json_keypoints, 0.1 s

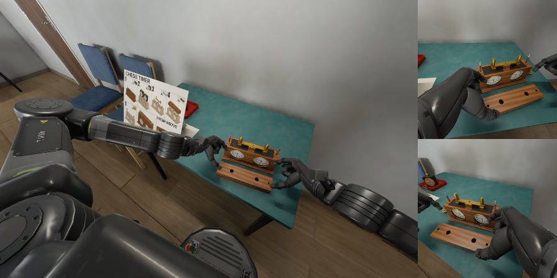R 391 -86 883, -1 61 -79, 100 2 0, 51, tips 15 2 124, 15 92 125, 7 44 74, -10 41 64, -21 39 59. L 388 111 885, 1 -61 -79, -100 -2 0, 51, tips 15 -1 125, 15 -92 126, 6 -43 74, -10 -41 64, -22 -40 58. Base. Camera 96 32 1347, 59 27 -76, 39 -92 -3
{"right": {"points": [392.0, -158.8, 978.5, 355.6, -86.2, 883.3, 426.6, -85.1, 883.5], "thumb": [15.3, 2.0, 124.0], "index": [15.3, 92.2, 125.1], "middle": [6.5, 43.7, 74.0], "ring": [-10.0, 40.8, 64.1], "little": [-21.4, 39.1, 59.0]}, "left": {"points": [386.1, 184.5, 979.8, 352.2, 110.2, 884.9, 423.6, 111.8, 884.9], "thumb": [14.8, -1.3, 124.8], "index": [14.9, -92.1, 125.9], "middle": [5.8, -43.5, 73.9], "ring": [-10.0, -41.4, 64.5], "little": [-21.7, -39.6, 58.3]}, "base": [0.0, 0.0, 0.000]}

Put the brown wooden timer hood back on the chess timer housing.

{"right": {"points": [388.6, -161.9, 952.5, 351.6, -89.1, 857.5, 423.2, -87.8, 857.7], "thumb": [15.3, 1.4, 123.9], "index": [15.4, 92.5, 125.0], "middle": [6.6, 43.8, 74.2], "ring": [-10.0, 40.8, 65.6], "little": [-21.0, 39.2, 59.2]}, "left": {"points": [382.6, 187.1, 953.9, 348.2, 112.8, 859.1, 419.9, 114.4, 859.0], "thumb": [14.7, -1.6, 124.9], "index": [15.0, -92.5, 125.8], "middle": [5.7, -43.5, 73.9], "ring": [-10.0, -40.3, 65.1], "little": [-20.9, -39.6, 59.2]}}
